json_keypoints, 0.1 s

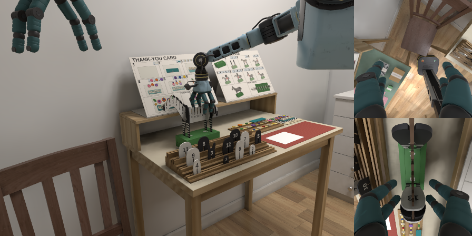R 516 -397 162, 0 -1 -100, 87 -49 0, 62, tips 19 -39 131, 19 39 131, -19 35 132, -19 -35 132. L 497 319 447, 0 0 -100, 0 -100 0, 112, tips 19 66 131, 19 -66 131, -19 -66 131, -19 66 131. Base. Camera 107 634 427, 45 -85 -26, -89 -45 -4
{"right": {"points": [516.1, -396.0, 282.3, 480.2, -376.5, 162.3, 551.4, -416.8, 162.4], "thumb": [18.6, -38.8, 131.3], "index": [18.6, 39.3, 130.8], "middle": [-18.6, 35.2, 131.5], "ring": [-18.6, -35.1, 131.6]}, "left": {"points": [497.6, 319.4, 566.8, 497.3, 253.5, 446.8, 497.3, 385.2, 446.7], "thumb": [18.6, 66.1, 131.0], "index": [18.6, -66.1, 131.0], "middle": [-18.6, -66.1, 131.0], "ring": [-18.6, 66.1, 131.0]}, "base": [0.0, 0.0, 0.000]}

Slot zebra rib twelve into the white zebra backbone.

{"right": {"points": [515.9, -396.5, 298.5, 478.8, -376.2, 178.5, 552.6, -418.0, 178.6], "thumb": [18.6, -40.8, 131.3], "index": [18.6, 40.3, 130.8], "middle": [-18.6, 41.3, 131.5], "ring": [-18.6, -41.2, 131.6]}, "left": {"points": [497.6, 319.7, 566.8, 497.3, 253.6, 446.9, 497.2, 385.3, 446.6]}, "base": [0.0, 0.1, 0.000]}
